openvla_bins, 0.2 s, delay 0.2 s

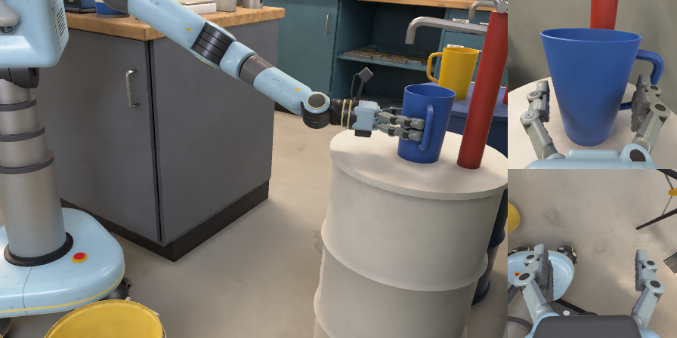R -961 85 774, -3 91 42, -98 5 -18, 104. L 367 -105 1030, 97 13 -22, -25 40 -88, 104. Camera 1106, 3 -91 -42

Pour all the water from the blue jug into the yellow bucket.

128 128 128 128 128 128 255 131 128 128 128 128 128 255
